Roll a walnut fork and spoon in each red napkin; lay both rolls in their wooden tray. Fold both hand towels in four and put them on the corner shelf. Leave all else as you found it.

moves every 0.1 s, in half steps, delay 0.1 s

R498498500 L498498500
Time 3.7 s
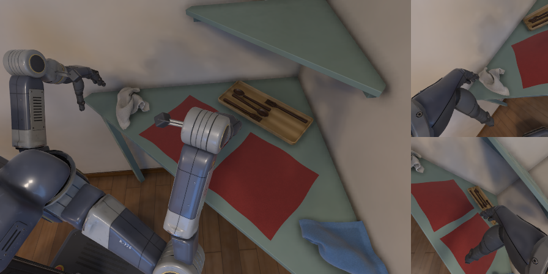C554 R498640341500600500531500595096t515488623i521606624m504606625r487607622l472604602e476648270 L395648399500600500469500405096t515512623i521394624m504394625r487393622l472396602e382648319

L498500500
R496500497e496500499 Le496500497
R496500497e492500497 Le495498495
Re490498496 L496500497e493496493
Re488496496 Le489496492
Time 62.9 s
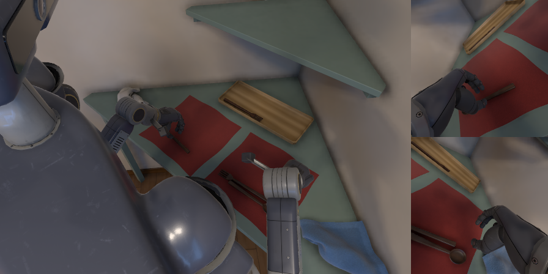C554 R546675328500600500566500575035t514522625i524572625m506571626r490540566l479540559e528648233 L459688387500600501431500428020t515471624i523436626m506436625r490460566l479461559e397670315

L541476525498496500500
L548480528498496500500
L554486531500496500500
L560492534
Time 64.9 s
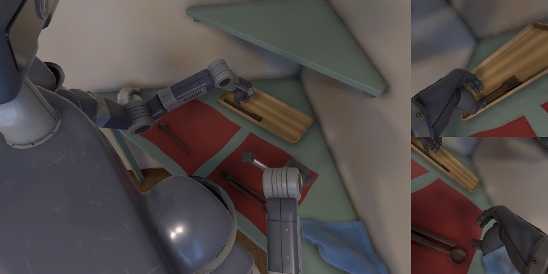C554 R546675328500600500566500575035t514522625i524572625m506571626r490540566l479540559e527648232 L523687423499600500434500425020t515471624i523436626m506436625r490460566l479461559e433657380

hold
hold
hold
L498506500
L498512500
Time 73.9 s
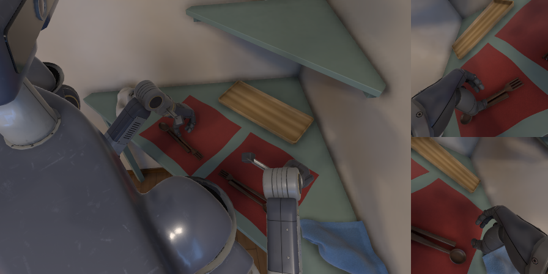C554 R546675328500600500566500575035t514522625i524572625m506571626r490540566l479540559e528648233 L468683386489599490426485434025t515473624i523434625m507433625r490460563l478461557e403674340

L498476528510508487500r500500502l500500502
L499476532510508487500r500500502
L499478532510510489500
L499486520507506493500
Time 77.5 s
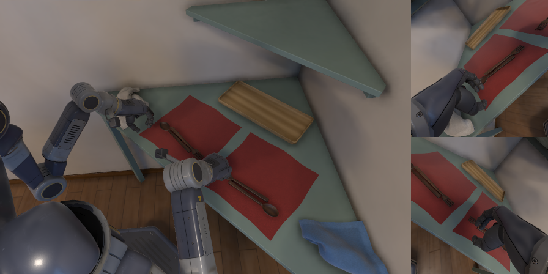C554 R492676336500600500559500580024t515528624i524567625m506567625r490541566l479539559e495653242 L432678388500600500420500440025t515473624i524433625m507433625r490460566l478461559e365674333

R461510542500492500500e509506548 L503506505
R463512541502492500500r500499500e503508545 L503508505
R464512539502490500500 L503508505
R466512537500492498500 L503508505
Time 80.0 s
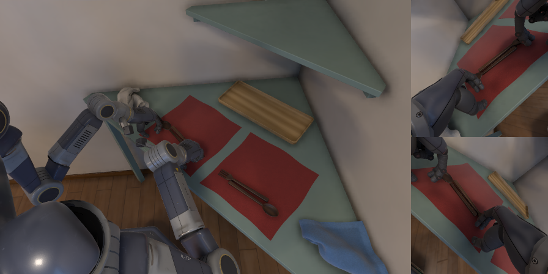C554 R472693359500600500549500587025t515527624i524567625m506567625r490540566l479539560e493659267 L436693392500600500420500440025t515473624i524433625m507433625r490460566l478461559e364674329

hold
hold
R498500498 L498502498
R498502498 L498506498
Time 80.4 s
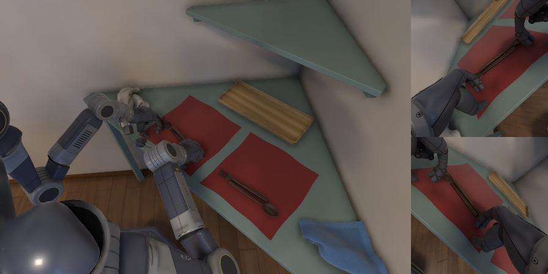C554 R472693359500600500549500587025t515527624i524567625m506567625r490540566l479539560e493659267 L436693392500600500420500440025t515473624i524433625m507433625r490460566l478461559e364674329

R500504500 L498506500
R500506500 L500506500
L500506500
R498504498 L498506498
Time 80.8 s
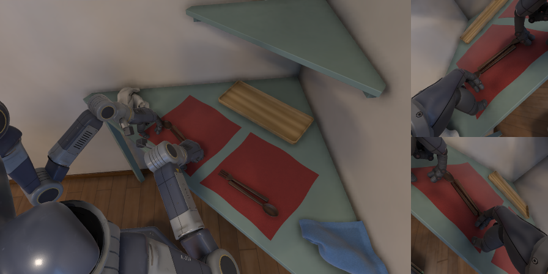C554 R472694359500600500549500587025t515527624i524567625m506567625r490540566l479539560e493659267 L436694392500600500420500440025t515473624i524433625m507433625r490460566l478461559e364674329

R498504498
R498506500
R500506500
hold
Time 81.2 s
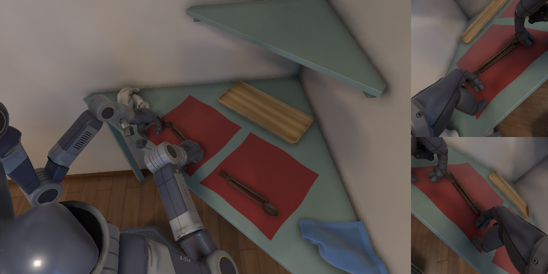C554 R472694359500600500549500587025t515527624i523567625m506567625r490540566l479539560e493659266 L436694392500600500420500440025t515473624i524433625m507433625r490460566l478461559e364674329

R500504498
hold
Rm501500500
Lt501500501
Rt500502500i500498500m500498500 Lt500498500i500502500m500502500
Rt500505499m500498499r500500499l500500499 Lt501494499m500503499r500500499
Rt501512497i499494498m499495498r500500497l500500497 Lt501487497i499507499m499507498r500500497l501500498
Rt501515496i499493498m499493498l501500497 Lt502483495i499508498m499508497
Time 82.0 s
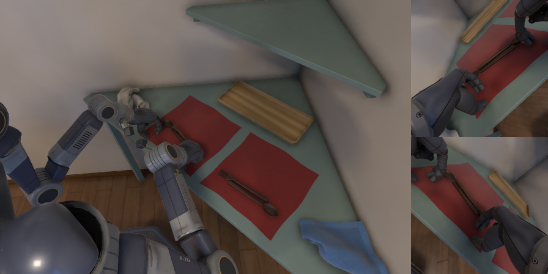C554 R472694359500600500549500587021t515529624i524566625m506565625r490540566l478539559e493659266 L436694392500600500420500440021t515471624i524435625m506435625r490460566l478461559e364674329

Rt501513496i499493498r500500497 Lt501486496i499508498m500507498r500500497l501499497
R498502498t501514495i499492498m500493498r500500497l501501498 Lt501490497i499507498m500505499r500500497l501500497
R498504498t501509497l501500498 L496504499t500497499i500504499r500500497
R498498500t500504499r500500497l500500498 L498498500500500500500t499511504i501496501m500496502r500500504l500501503
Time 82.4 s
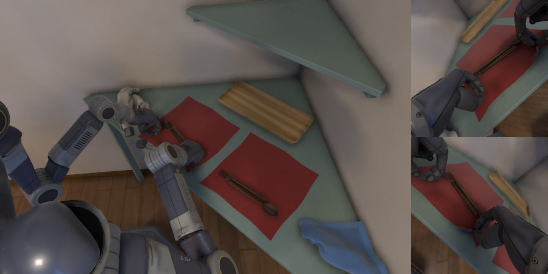C554 R472695359500600500549500587000t517546619i523558623m506558623r490540562l479540556e493659266 L436695392500600500420500441000t517454620i523443623m506443622r490460562l479461556e364674328

Rt500503500i500496500m500496499r500500497l500500498 Lt499506503i500498501m500498502r500500503l500500503
Rt500504499m500496499l500500498 Lt500499500i500501500m500502500r500499500l500499500
Ri500496499m500496499r500501497l500501498 Lt501491497i499505499m500505498r500500497l500500497
Rt500506498i499495499m500495499l500501498 Lm500505498r500500497l501500497
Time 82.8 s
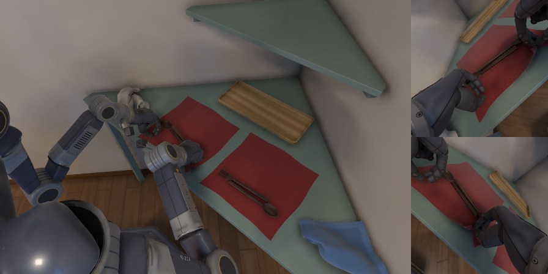C554 R472694360500600500549500587000t517546620i523556624m506556623r490540559l479540554e493659266 L436695392500600500420500441001t516459622i523442624m506443624r490459563l479460557e364674328

Rt500503499i500496499m500496499l500501498 Lt499512503i501494502m500493502r500500502l500501502
Rt499499501i500499500m500498500r499501499 Lr499499504
Rt499497502m500500501l500501499 Ll500500502
Rt499495502i500501501m500501501r500502499 Li501495501r500500502l500500502
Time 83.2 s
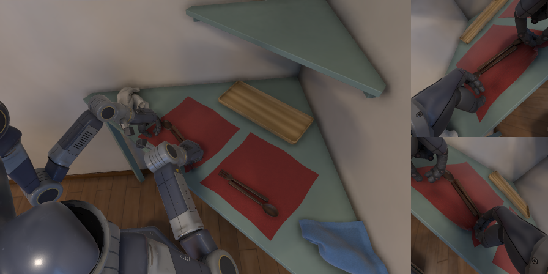C554 R472694360500600500549500587000t516545621i523555624m506554623r490541557l478541551e493659266 L436694392500600500420500441012t515466623i523440625m506439625r490459564l479461558e364674328

Rt500495502i500501501r500501500l500500501 Lt500502501
Rt500495502r500501502l501499502 Li500496501
Rm500501501r500499503l501499503 Li500497501
Rt499497501i501502501r500499504l501499503 Lt500502500
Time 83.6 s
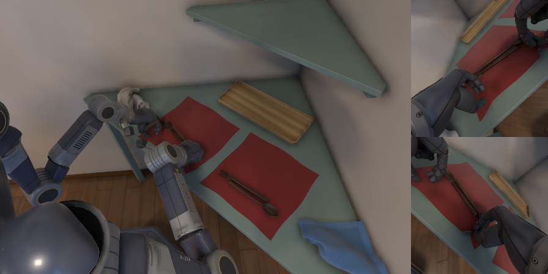C554 R472694359500600500549500587000t516540623i523555624m506555624r490542558l478541553e493659266 L436694392500600500420500441016t515468624i524437625m506437625r490460566l479461559e364674329

Rr500499504l500499503
Rl500499503
Rr500500503
Rt500498501m500501500
Rl501500501
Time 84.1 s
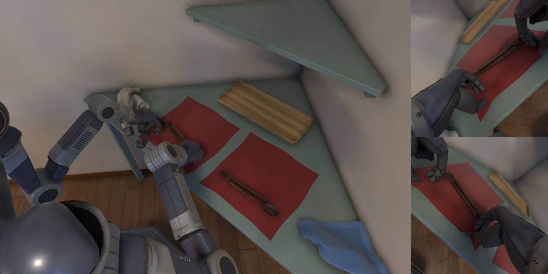C554 R472694359500600500549500587002t515539623i524555625m506556625r490541562l478540556e493659267 L436694392500600500420500441017t515469624i524437625m506437625r490460566l479461559e364674329

hold
Rr500499501l500500501
Rl500500501 L498496498
L498492498t500504501i501494500m500496500
L500492500t500511500i500488499m500488500
L500494500i500490499
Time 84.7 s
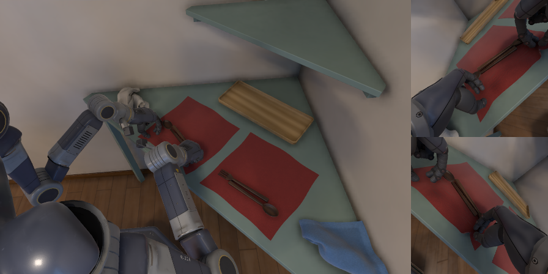C554 R472694360500600500549500587002t515539624i524556625m506557625r490540564l479539558e493659267 L436694392500600500420500441020t515470624i524435626m506437625r490460566l479461559e364674329

L498496498i500494500
L496498497
hold
hold
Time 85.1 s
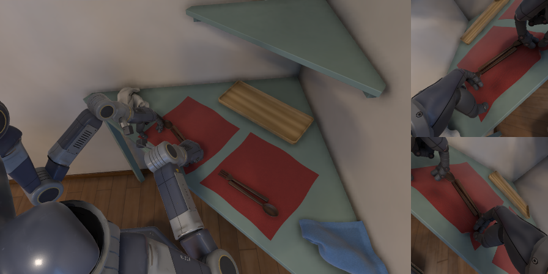C554 R472694360500600500549500587003t515539624i524556625m506557625r490540564l479539558e493659267 L436693392500600500420500441040t515480624i524425625m506426625r490460566l479461559e364674329

Rr500500501 L498504500
L498506500
L498506500
L500504498
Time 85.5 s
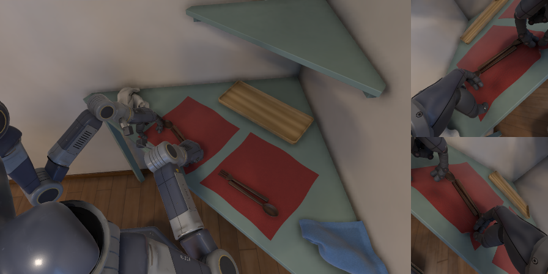C554 R472694360500600500549500587003t515539624i524556625m506557625r490540565l479539558e493659267 L436694392500600500420500441040t515480624i524425625m506425625r490460566l479461559e364674329

L500502498
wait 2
Li499500500
R500502498 L498502500
R500504498
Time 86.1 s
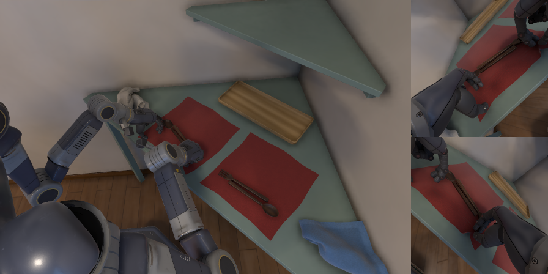C554 R472694360500600500549500587003t515539624i524556625m506557625r490540565l479539558e493659267 L436694392500600500420500441040t515480624i524425625m506425625r490460566l479461559e364674328

L498504500
Lt500501501i500501500
hold
R498502498t500503499i499498499m500497499 Lt500496500i500505500m500504500
Rt501512496i499494498m500493498r500501498l500500499 Lt500495500
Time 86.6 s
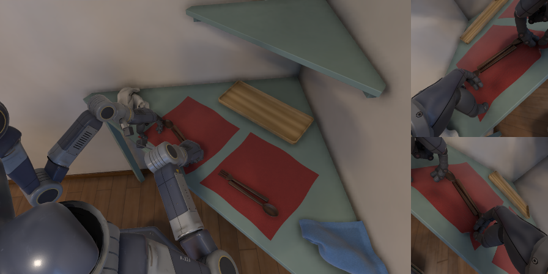C554 R472694359500600500549500587002t516539624i524556625m506557625r490540565l479539558e493659266 L436694392500600500420500441040t515480625i523426625m506425625r490460566l479461559e364674328

Rt502521491i498489496m499489495r500500497l500500497 Li500505500m500504500
R500502500t502522489i498489495m499489494l501500497 Lt500495500i500505500m500504500
Rt502520490m499491495r500500497 Lt500495500i500505500m500504500
Rr500500497l501501498 Lt500495500i500505500m500504500
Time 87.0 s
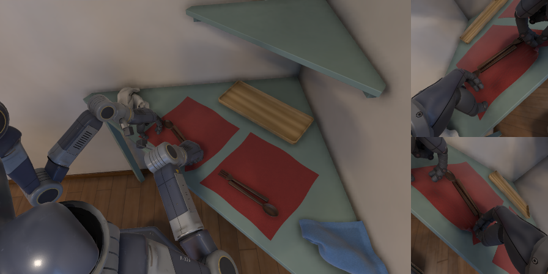C554 R472694359500600500549500587000t515547621i523552624m506551623r490540563l479539556e493659266 L436694392500600500420500441031t515477625i523432626m506431625r490460566l479461559e364674329

Rl500501498 Lt500494500i500506500m500504500
Rr500500497l500500498 L498504498t500494500i500506500m500504500
Ri497490496l500500498 Lt500494500i500506500m500504501
R498502500r500501497l500501498 L498504500t501494499i500506499m500504500
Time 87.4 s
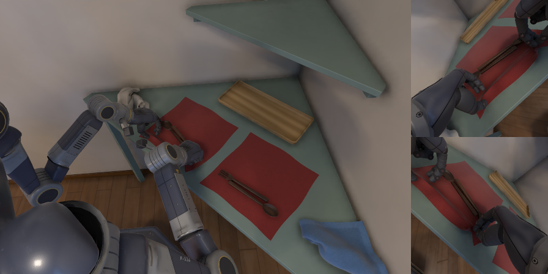C554 R472694359500600500549500587000t515547621i523552624m506551623r490540559l479540553e493659266 L436694392500600500420500441021t514472625i524438626m506436625r490460566l479461559e364674328

Lt501494500i500507500m500505500
Rl500501499 Lt501494500i500506500m500506500
Rr499501499l500501499 Li500505500
Lt500494500i500507499m500505500
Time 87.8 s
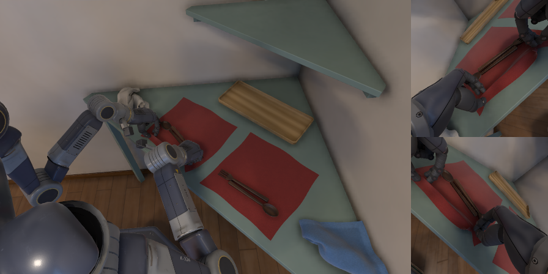C554 R472694359500600500549500587000t515547621i522553624m506551623r491541557l478541552e493659266 L436694392500600500420500441008t515466625i524444626m506442626r490460566l479461559e364674328

R500502498r499501499 Lt500494500i500507499m500506500
Rr500502499 Lt500493500i500506499
Lt500492499i499505498m500506499
Lm500506499
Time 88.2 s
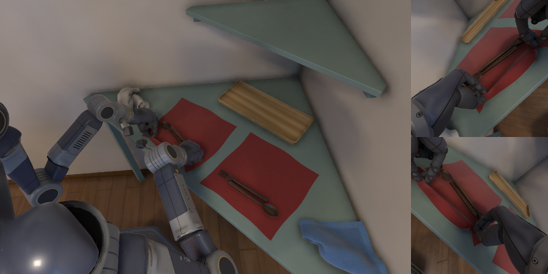C554 R472694359500600500549500587000t515548621i522553624m506551623r490542556l478542551e493659266 L436694392500600500420500441000t515463626i525449626m506447626r490460566l479461559e364674328

Lt500492498i498504499m500502499
Lt501482493i497509497m500506496r500500498l500499498
Lt503471487i495515494m499511493r500500497l501500497
Lt503467485i494517493m499514492
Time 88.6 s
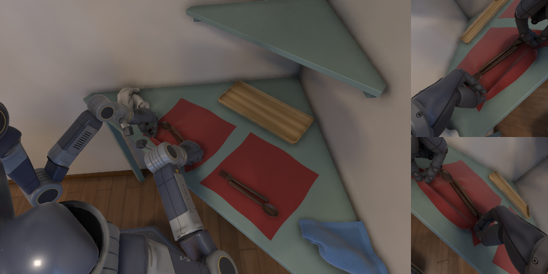C554 R472694359500600500549500587000t515548621i522553624m506551623r490543556l478542551e493659266 L436694392500600500420500441000t515462625i525449626m507449625r490460565l479461558e364674328

Li494516493r500500497l501499497
L498502500r500500497l501500497
L498502500
Lr500500497l500500498
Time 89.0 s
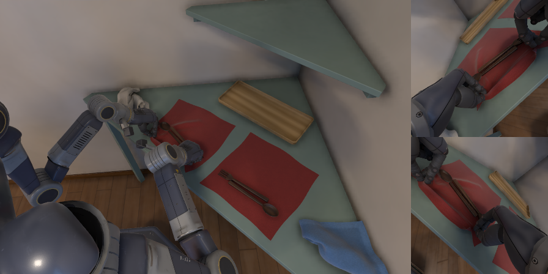C554 R472694359500600500549500587000t515548621i522553624m506551623r490543556l478542551e493659266 L436694392500600500420500441000t514460625i524449626m503450625r491460561l479461555e364674328

R500500498 L498504502l500500498
Lr499499497
Ll500499498
Li496517493l500499499
Lr500499498
R502498500 L498500502500500502500l500499499
R504494503495500503500 L497496506497500504500r500499499
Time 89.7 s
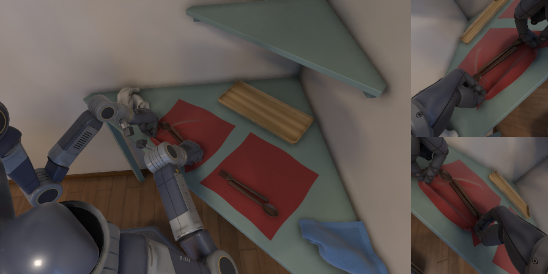C554 R472694359500600500549500587000t515548621i522553624m506551623r490543556l478542551e493659266 L436694392500600500420500441000t514460625i523449626m503450625r490459557l479460552e364674328

R503490505493500505500 L499490506495500505500r500498499
R503486505493500505500 L501488506493498507500l500499500
R504486503493500507500 L503486507493500507500
R504486503493500507500i498489495 L503486507493500505500
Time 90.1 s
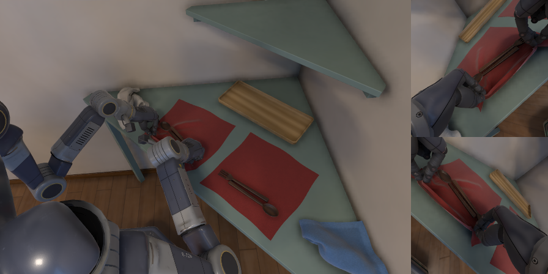C554 R473692360497600496549505587000t515548621i522553624m506551623r490543556l478542551e494658269 L436693393496600496420495440000t514460625i523449626m503450625r490457556l478459551e366675334

R501486504493500505500 L503486505493500505500
R503486505493500505500 L501486504493500507500
R504488503495500505500 L501490504495500505500
L500494502
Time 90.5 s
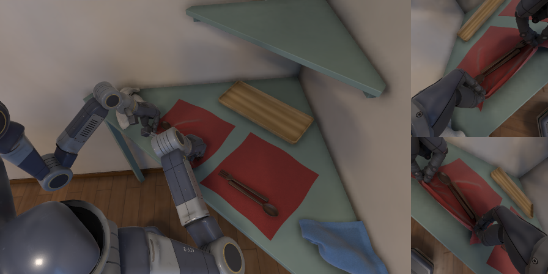C554 R474690361492599491548512587000t515548621i522553624m506551623r490543556l478542551e496656273 L437690394492599491420488441000t514460625i523449626m503450625r490457556l478458551e368674342

hold
hold
hold
R507498505493500505500 L507496507495500505500
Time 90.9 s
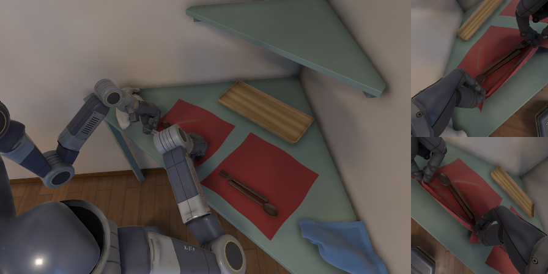C554 R474689361491599490548514586000t515548621i522553624m506551623r490543556l478542551e496655274 L437689394491599490421487441000t514460625i523449626m503450625r490457556l478458551e369674344

R512494514488500510500 L516492517488500510500
R515494519486500510500 L519492521486500512500
R516496517486500512500 L517492519486500512500
R514496514486500512500 L516492517486500512500
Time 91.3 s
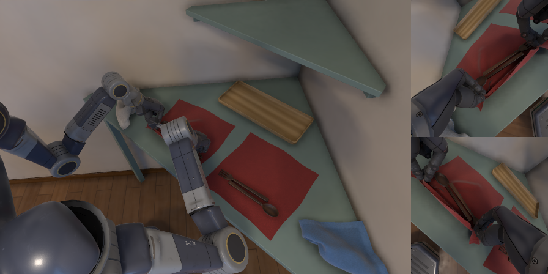C554 R475688363486598484548521585000t515548621i522553624m506551623r490543556l478542551e498653279 L439688397486598484421479442000t514460625i523449626m503450625r490457556l478458551e373672353

R512496514486500512500 L516494517486500512500
R514496514486500512500 L516496517486500512500
R514498514488500512500 L516498517486500512500
R514500514488500510500 L516500515486500510500
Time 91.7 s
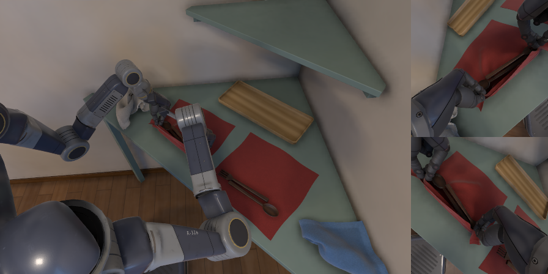C554 R478687366477594473545535582000t515548621i522553624m506551623r490543556l478542551e500648286 L443687400477594474424466445000t514460625i523449626m503450625r490457556l478458551e379667365

R512500514488500510500 L514502514488500510500
R512502514488500510500 L512502514488502510500
R514504514488500510500 L512502516488500510500
R512506512488500510500 L514504514488500510500
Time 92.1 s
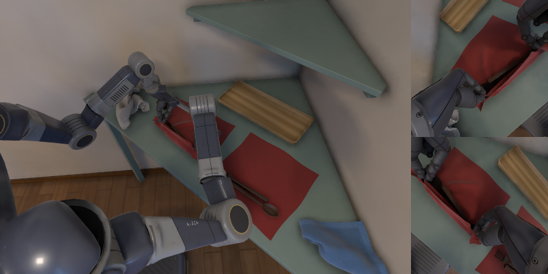C554 R481687370469588465541546579000t515548621i522553624m506550623r490543556l478542551e500645292 L446687404469588465428454449000t514460625i523449626m503450625r490457556l478458551e385661372

R512506512488500510500 L514506514488500510500
R512508512488500510500 L512508514488500510500
R512506514488500510500 L512508514488500510500
R510508512488500510500 L512510514488500510500
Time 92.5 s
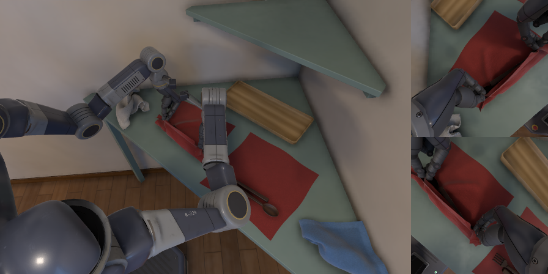C554 R484689373461581455536558573000t515548621i522553624m506550623r490543556l478542551e500641298 L449688407461580455432442455000t514460625i523449626m503450625r490457556l478458551e391655378

R511508510491500509500 L510510512491500509500
R505506505493500505500t503516492 L505506505495500505500
hold
Rt500494504i501498501m501500503r500497510l501497509 L498498498
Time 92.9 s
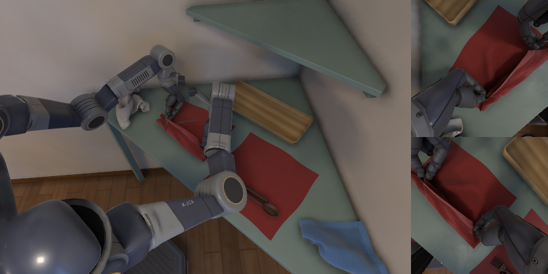C554 R486691375456574449532566568000t515549620i522553624m506550622r490543556l478542551e498638304 L452690410456574450437434459000t514460625i523449626m503450625r490457556l478458551e396650381

hold
Rt499496503i501496500m501499502
Rt499500502i500493499m500496501
Rt499501501
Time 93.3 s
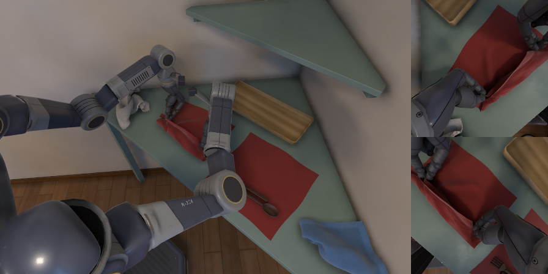C554 R486690375456574449532566568000t516545623i524554626m506550625r490540565l479539559e498638305 L452690409456574450436434459000t514460625i523449626m503450625r490457556l478458551e396650381

Rt499502500i499494498
R498498498t499511496i497490497m499493496r500500499l500500499
Rt501522491i495486495m498488493r500500497l500500497
Rt502529486i493483492m498485490l501500497
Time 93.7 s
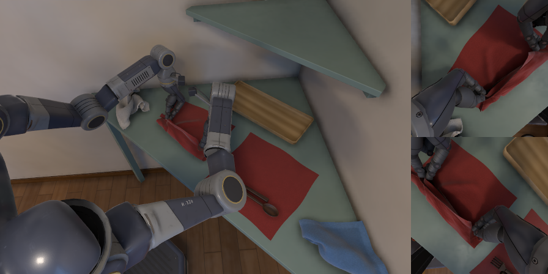C554 R486690375456574449532566568000t517546625i526551626m506547626r490540565l479539559e498638305 L452690410456574450436435459000t514460625i523449626m503450625r490457556l478458551e396650381

Rr500500497
Rt502528487r500500497l501501497
Rt502527487i493486494
Rr500500497
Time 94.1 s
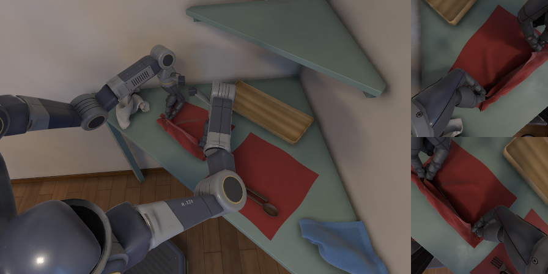C554 R486690375456574449532566568000t517550624i526548625m506545624r490540561l479539556e498638305 L452690410456574450436434459000t514460625i523449626m503450625r490457556l478458551e396650381

Ri493485493r500501497l500500498
Ri495481492m499489493l500500498
Rr500501497l500500498
Ri493484493l500501498
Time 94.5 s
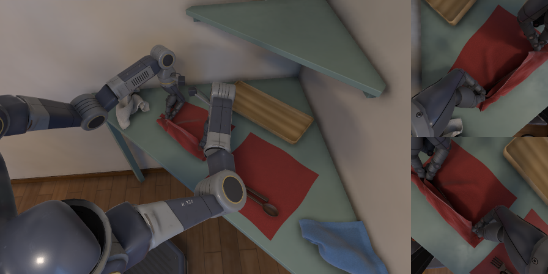C554 R486690375456574449532566568000t516550624i526548625m506544624r490541558l479540553e498638305 L452690410456574450436434459000t514460625i523449626m503450625r490457556l478458551e396650381

Ri493487494r500501498
Rl500501499
Ri494485493r499501499l500501499
Ri496482492r499501499
hold
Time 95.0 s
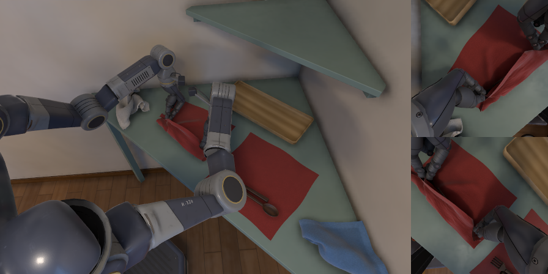C554 R486690375456574449532566568000t515550624i522551626m505544624r490542556l478541551e498638305 L452690410456574450436434459000t514460625i523449626m503450625r490457556l478458551e396650381

Ri495484493r500501500
Ri494486493
Ri494485493
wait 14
R500498500t502521490i496486494m500492495l500500501 L500500500t504473487i497514494m502511493r500501501l500500501
R504498503t501505496i499497498m500503498r500498503l501499503 L504502503t503487494i500502499m502503497r500501502
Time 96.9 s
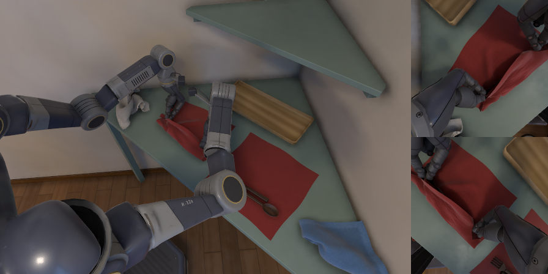C554 R486690375456574449532566568000t516551623i524549625m505544624r490543556l478542551e498638305 L452690410456574450436434459000t514460625i523449626m503450625r490457556l478458551e396650381

R505498505t500487501i500508500m501511500r500499505l501498507 L504500503t502504499i501492500m503492500r500501505l501502505
R505498505t501481501i500509499m501516501r500498506l501498505 L503498505t501511500i500494499m503488501r500502506l501503507
R505498507t500479502i500512500l500499503 L503496505t500513501i500488499m502487501r500501504
R505498507502500498500i501510500m501515504r500500502l500500502 L505494505t500509501i500492500m501492501r500500502l500501504
